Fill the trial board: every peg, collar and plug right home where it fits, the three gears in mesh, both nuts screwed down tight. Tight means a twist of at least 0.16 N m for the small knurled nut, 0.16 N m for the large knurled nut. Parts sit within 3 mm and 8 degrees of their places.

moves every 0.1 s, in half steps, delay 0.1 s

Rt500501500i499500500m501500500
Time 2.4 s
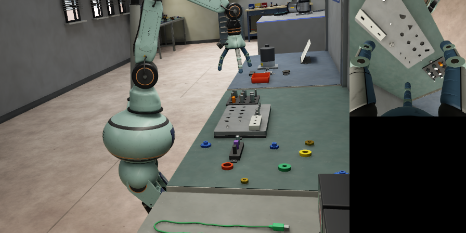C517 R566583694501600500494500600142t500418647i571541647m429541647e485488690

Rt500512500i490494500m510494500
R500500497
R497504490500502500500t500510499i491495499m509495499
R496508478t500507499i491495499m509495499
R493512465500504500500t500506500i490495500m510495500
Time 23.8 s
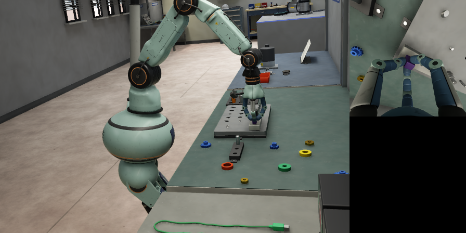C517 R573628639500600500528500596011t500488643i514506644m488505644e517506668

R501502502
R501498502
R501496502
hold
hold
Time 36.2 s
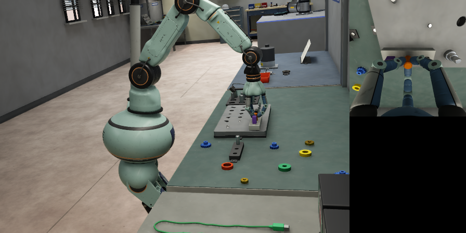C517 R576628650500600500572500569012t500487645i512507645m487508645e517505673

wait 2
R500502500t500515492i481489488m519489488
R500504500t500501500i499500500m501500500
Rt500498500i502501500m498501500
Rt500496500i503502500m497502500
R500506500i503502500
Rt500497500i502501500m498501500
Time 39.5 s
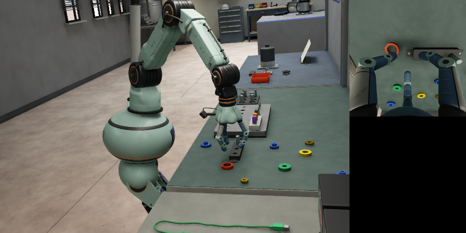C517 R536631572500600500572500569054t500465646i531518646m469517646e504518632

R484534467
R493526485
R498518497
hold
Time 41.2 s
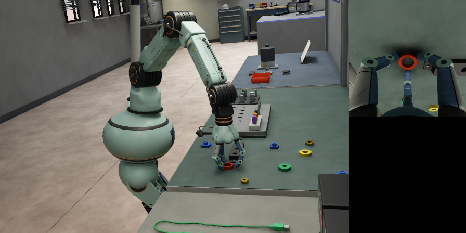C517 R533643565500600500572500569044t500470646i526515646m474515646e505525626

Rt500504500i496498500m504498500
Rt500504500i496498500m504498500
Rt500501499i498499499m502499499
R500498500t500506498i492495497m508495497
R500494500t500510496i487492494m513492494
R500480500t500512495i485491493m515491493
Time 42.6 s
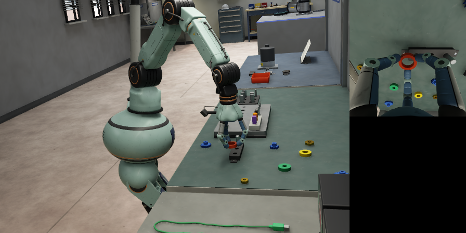C517 R542629585500600499572501569037t500474646i523514646m477513646e506510644

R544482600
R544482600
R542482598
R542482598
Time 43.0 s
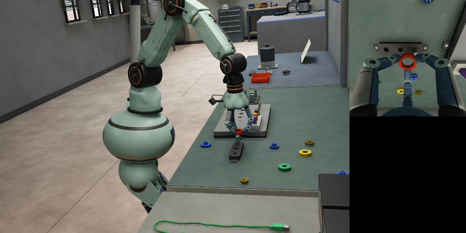C517 R553624610500600499572501569037t500474646i523514646m477513646e507504657

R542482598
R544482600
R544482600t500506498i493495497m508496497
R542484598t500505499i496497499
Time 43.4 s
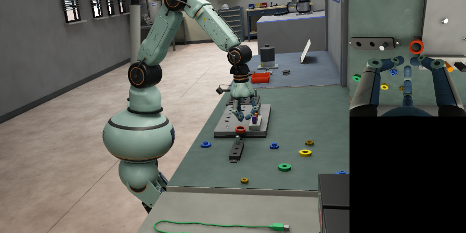C517 R563620632500600499572500569009t500485642i509506640m491505641e508500668

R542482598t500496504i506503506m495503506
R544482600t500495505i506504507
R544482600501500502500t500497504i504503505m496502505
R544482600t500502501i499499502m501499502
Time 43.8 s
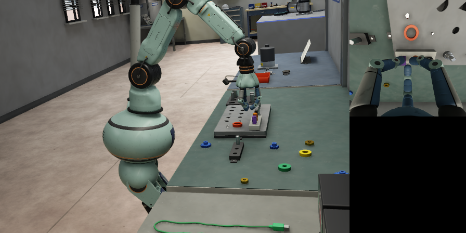C517 R572616654500600499572501569017t500482646i514508646m487508646e509499677

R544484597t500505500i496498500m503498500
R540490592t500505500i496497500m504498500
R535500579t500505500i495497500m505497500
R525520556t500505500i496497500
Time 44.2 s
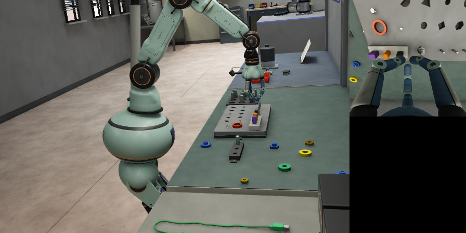C517 R581614673499600499572501569007t500488647i510506647m490506647e512500684

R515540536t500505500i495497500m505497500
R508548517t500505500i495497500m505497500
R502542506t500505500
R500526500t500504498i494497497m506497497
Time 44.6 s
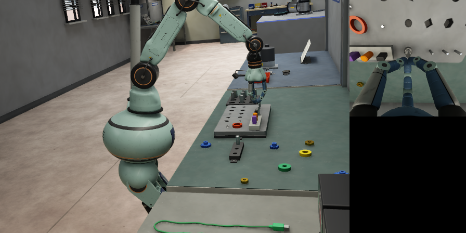C517 R584623679499600500572501569000t500492648i507504648m493504648e518504685

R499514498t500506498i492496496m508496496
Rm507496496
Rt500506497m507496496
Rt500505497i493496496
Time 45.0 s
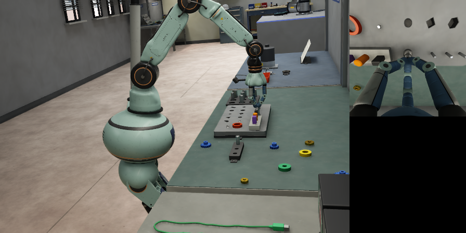C517 R583625678500600500572500569000t500493647i506503648m494504648e519505685

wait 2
R500498500
R500494500t500497499i501500498m499500498
R496488495500498500500t500483500i515508499m485508499
R491482492500496500500t500475499i523513499m477513499
R480480480500490500500t500477500i522513500m478513500
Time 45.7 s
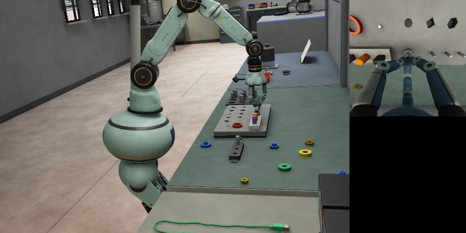C517 R583623678500600500571500570015t500483647i513507647m487507647e517503685

R470482470500482500500i513508500m487508500
R461490459500478500500t500495500m494504500
R456498453500476500500t500499500
R452500451500474500500
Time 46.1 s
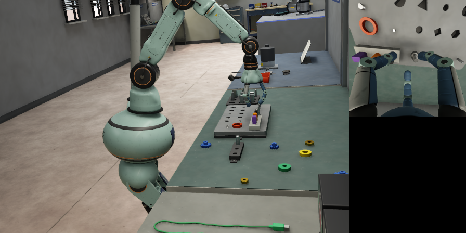C517 R576620671500600500561500579053t500465647i530517647m470517647e511500682

R451500452500472500500
R451502452500472500500
R452502451500472500500
R456506453498474501500
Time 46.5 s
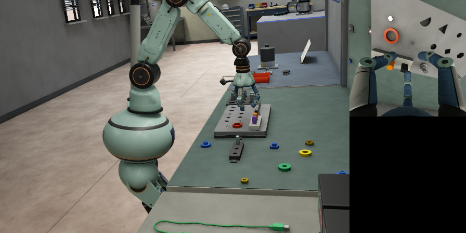C517 R565620660501600500544499590054t500465647i530517647m470518647e505496679

R458512459498478501500
R470524470500484500500
R480536480500488500500
R489542489
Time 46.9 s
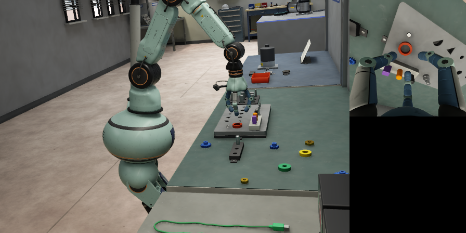C517 R557624652500600500530499595054t500465647i530517647m470518647e505497676

R496536495
R500522500
R501510502
hold
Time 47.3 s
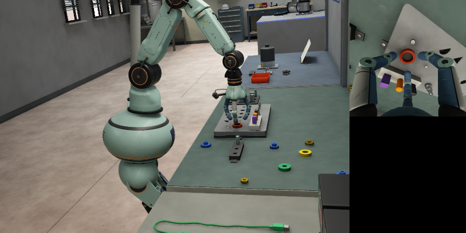C517 R556631651500600500528500596054t500465647i530517647m470518647e509499674

R500500500
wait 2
R500502500
R499506498
R499514498
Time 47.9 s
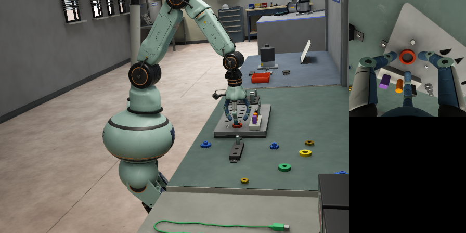C517 R556631651500600500528500596054t500465647i530517647m470518647e509499674

R499520498
R500520500
R500516500t500505500i495497500m505497500
R500508500
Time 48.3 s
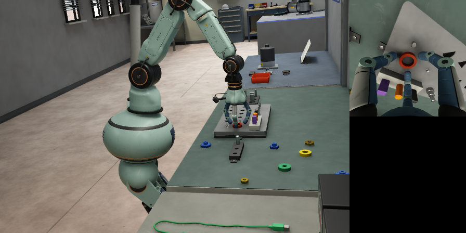C517 R556635651500600500528500596049t500467647i528516647m472516647e512501673

R498504501t500506500i495498500m505497500
Rt500505500i495497500m505497500
Rt500505500i495497500m505497500
Rt500505500i495497500m505497500
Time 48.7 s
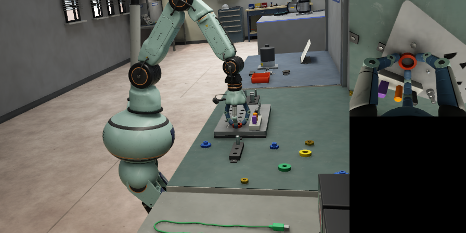C517 R556636651500600500528500596039t500472647i524513647m476514647e512501673

Rt500504499i496498498m504498498
Rt500508496i490494495m510494495
R500498500t500512494i484491492m516491492
R500494500t500512495
R500482500
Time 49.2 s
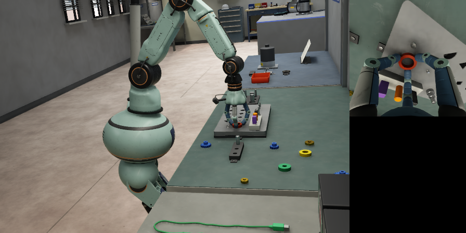C517 R556635651500600500528500596037t500474646i523513646m477513646e511501673

R503468500
R504454502
R506446508500502500500
R521450521500508500500
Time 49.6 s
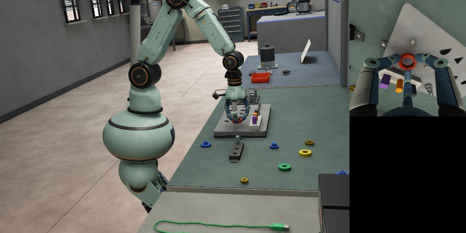C517 R557627651500600500529500596036t500474646i523513646m477513646e505497676

R538462536501514502500
R553478553501520502500
R565488566500524500500
R572494571500526500500
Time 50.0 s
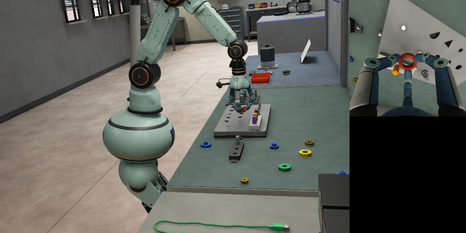C517 R566620660500600500540500592036t500474646i523513646m477513646e507497680

R570498572500526500500
R560506562500522500500
R549514548500518500500
R531520531502512499500
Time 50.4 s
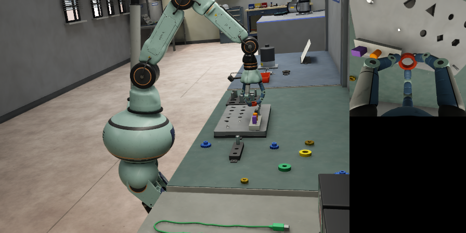C517 R581621676499600499557501582036t500474646i523513646m477513646e516503684

R516522518502506499500
R508516507
R503508500
R499502498
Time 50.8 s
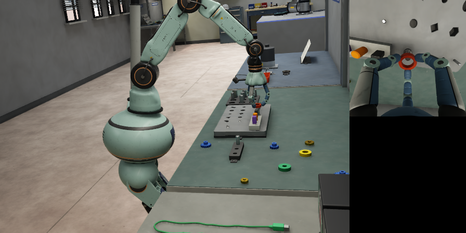C517 R584624678499600500559500581036t500474646i523513646m477513646e519505685

hold
hold
hold
R500502500
R500504500
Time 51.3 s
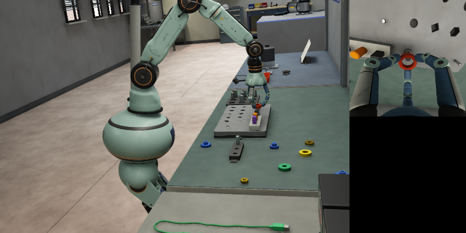C517 R584625678500600500559500581036t500474646i523513646m477513646e519505685

R500508500
R500510500
R500510500
R500510500
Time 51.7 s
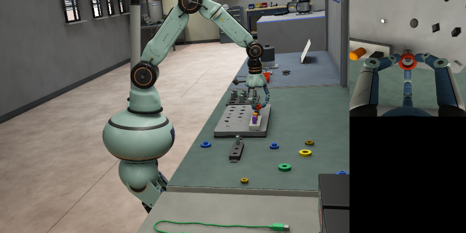C517 R584626678500600500559500581036t500474646i523513646m477513646e520506685

R500512500
R500512500
R500512500
R500510500
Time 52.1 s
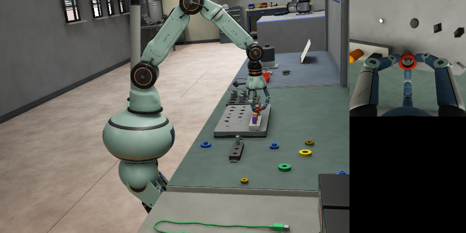C517 R584629678500600500559500581036t500474646i523513646m477513646e521507685

R500510500
R500510500
R500512500
R500512500
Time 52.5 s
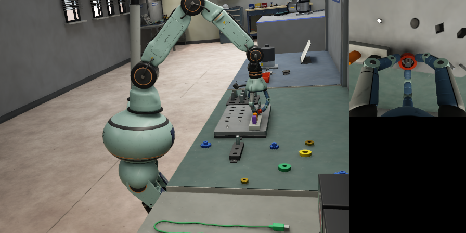C517 R584631678500600500559500581036t500474646i523513646m477513646e522508684

R500512500
R500510500
R500510500
R500512500
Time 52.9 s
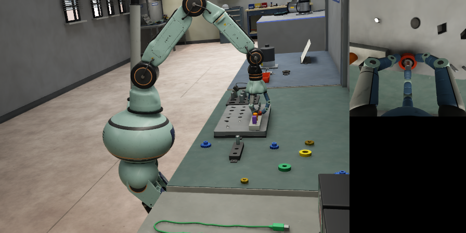C517 R584634678500600500559500581036t500474646i523513646m477513646e523509684

R499514498
R499510498
R499506498
hold
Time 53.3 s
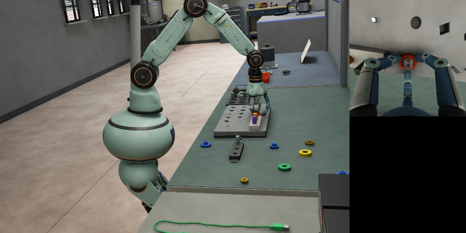C517 R584636678500600500559500581038t500474646i523514647m476514647e525510684

hold
Rt500506498i491495497m509495497
R500500500t500501500i499499500m501499500
Rt500498500i502501500m498501500
Rt500496500i503502500m497502500
Rt500494500i505503500m495503500
Rt500494500i505503500m495503500
Rm497501500
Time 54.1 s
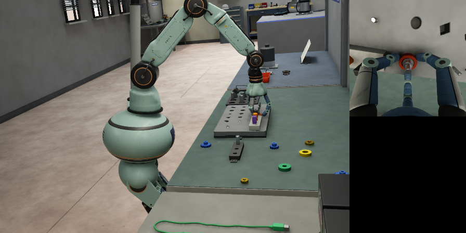C517 R584636678500600500559500581047t500468646i527516647m473516647e525510684

R500498500t500499500i502501500
R500496500
R500490500
R500478500
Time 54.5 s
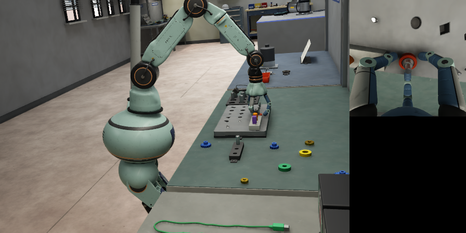C517 R584635678500600500559500581052t500466646i529517647m470517647e524509684

R500460500
R499446498
R500440493t500510500i491494500m509495500
R500444480t500502500i496497499m504498499
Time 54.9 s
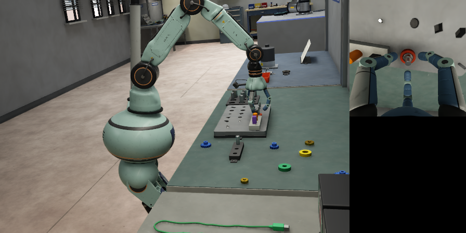C517 R583626678500600500559500581051t500467646i529517647m471517647e518505685

R501456459t500502500i497498500m503499500
R501476436t500505500i495497500m504498500
R501492416t500505500i496498500
R500500404t500505500i496498500
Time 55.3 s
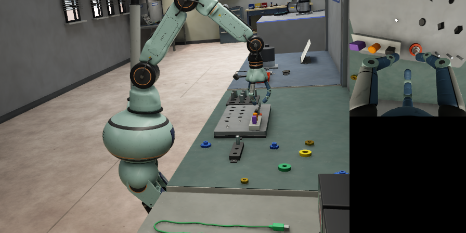C517 R583618665500600500559500581035t500475646i522512647m478513647e516503680

R499506397t500503499i495497498m505497498
R500508394t500501500i499499500m501499500
R501506396t500504499i495497498m505497498
R499506397t500499501i501501501m499501501
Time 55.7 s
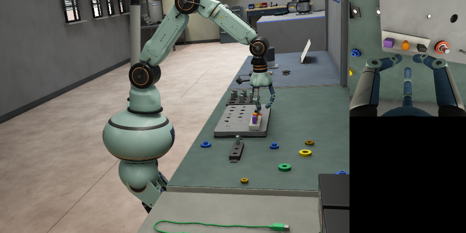C517 R583619642500600501559500581028t500478646i519510646m481511646e518507670

R499506397t500499501m499501501
R499506397m498501501
R501508396499500498500
R501508399
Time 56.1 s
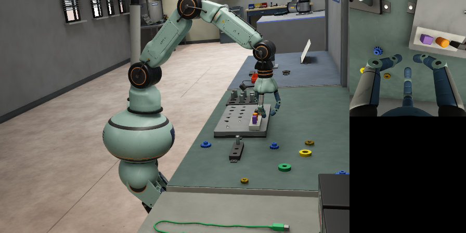C517 R583620622499600500559500581030t500477647i519511647m480511646e521513659

R500512404
R500520417
R501534439
R500548464
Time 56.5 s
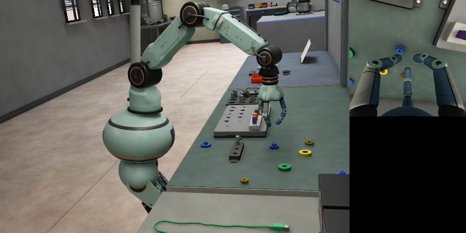C517 R583624602500600500559500581030t500477647i520511647m480511646e523521648

R499552483
R500548493
R500534500
R500520503
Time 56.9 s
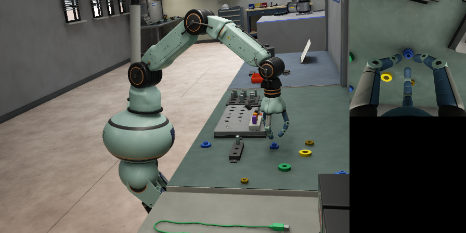C517 R583635599500600500559500581030t500477647i520511647m480511646e526527645

hold
R500502500
hold
hold
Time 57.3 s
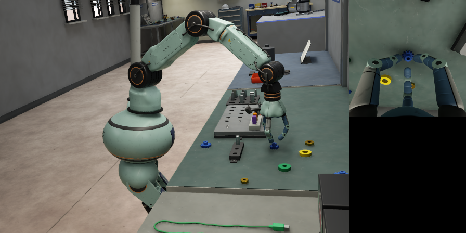C517 R583636599500600500559500581030t500477647i520511647m480511646e526527645

hold
R500502500
R500506500
R501512502
R501518502
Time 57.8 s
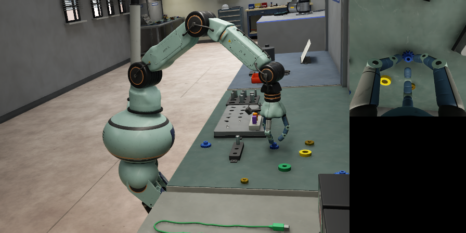C517 R583637599500600500559500581030t500477647i520511647m480511646e526528645

R500520500
R500516500t500506500i496497500m504498500
R500510500
Rt500506500i495497500m504498500
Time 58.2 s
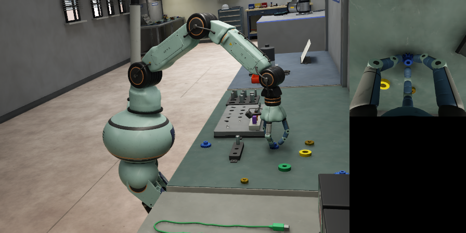C517 R583641599500600500559500581022t500482647i517509647m483510647e527529644

R500502500t500506500i495497500m504497500
Rt500506500i495498500m504498500
Rt500506500i495497500m504497500
Rt500503498i497498498m503498498
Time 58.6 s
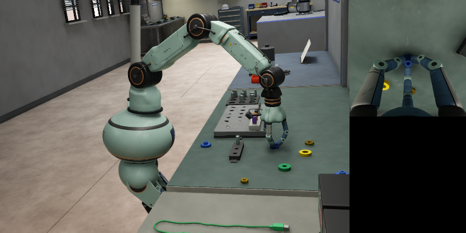C517 R583641599500600500559500581015t500486648i514508648m485509647e527530644

R500500500t500506496i492495495m508495495
R500498500t500510494i487492491m513492492
R500494500t500511494i486492491m514492492
R500480500
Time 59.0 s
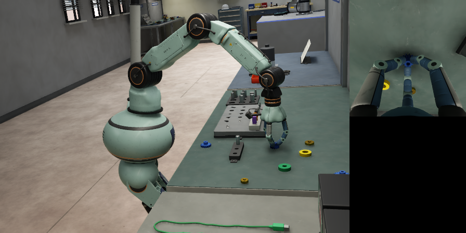C517 R583641599500600500559500581013t500487646i512507646m486508646e527529644

R500464500i487493493
R501450504
R501442512
R503444530
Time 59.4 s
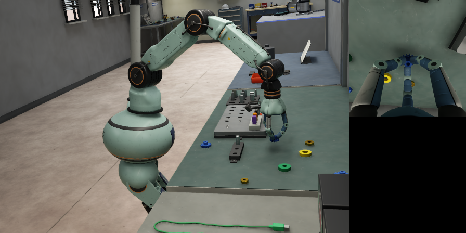C517 R583630600500600500559500581012t500487646i512507646m486508646e525524647

R506458551
R507472575
R509484594
R508490602
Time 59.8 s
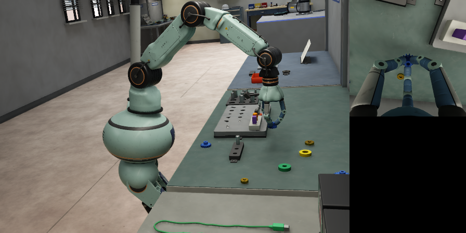C517 R585624615500600499559500581012t500487646i512507646m486508646e523516656

R509492607
R510492608
R510492606
R510492606
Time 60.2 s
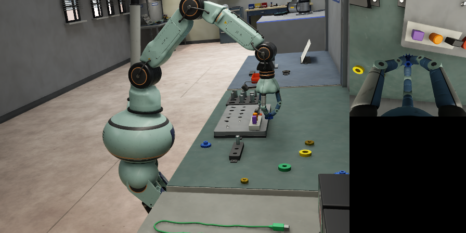C517 R587622639500600499559500581012t500487646i512507646m486508646e521510668

R510492606
R510492606
R510492606
R510492608
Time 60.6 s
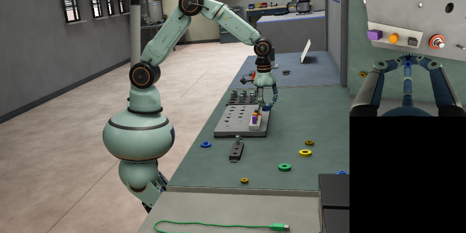C517 R590620666500600500559500581012t500487646i512507646m486508646e520507679

R510494606
R509492604
R510492606
R510492606
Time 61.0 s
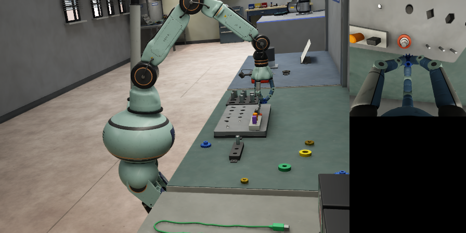C517 R592618686500600500559500581012t500487646i512507646m486508646e520506688

R510494606
R511496603
R508500597
R507514575500500500500t500510495i487494493m515493492
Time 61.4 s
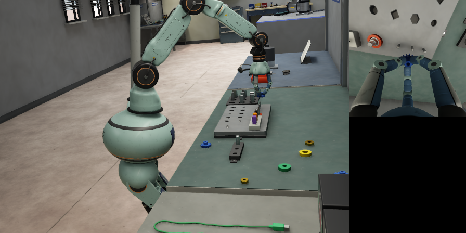C517 R594618709500600500559500581012t500487646i512507646m486508646e522508697

R506528554
R504534532
R501532512
R500522503
